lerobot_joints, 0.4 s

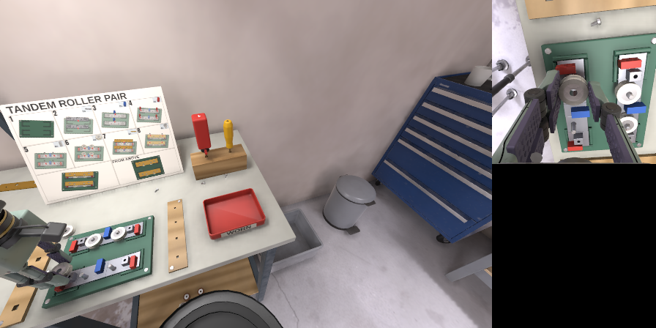R joints -113 105 74 120 -110 -96 -95, 480 303 74, 0 2 -100, 100 -10 0, 32. Torso joints 601. Base. Head -18 43. Camera 235 -26 487, 70 -23 -68, -31 -95 0
{"j1.pos": -112.7, "j2.pos": 104.7, "j3.pos": 74.1, "j4.pos": 120.2, "j5.pos": -109.9, "j6.pos": -96.0, "j7.pos": -94.9, "grip.pos": 26, "t1.pos": 601.1, "forward.pos": 0.0, "left.pos": 0.0, "turn_left.pos": 0.0, "pan.pos": -17.9, "tilt.pos": 42.5}

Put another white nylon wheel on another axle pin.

{"j1.pos": -113.7, "j2.pos": 105.5, "j3.pos": 73.8, "j4.pos": 124.6, "j5.pos": -111.7, "j6.pos": -94.4, "j7.pos": -103.8, "grip.pos": 18, "t1.pos": 600.4, "forward.pos": 0.0, "left.pos": 0.0, "turn_left.pos": 0.0, "pan.pos": -17.9, "tilt.pos": 42.5}
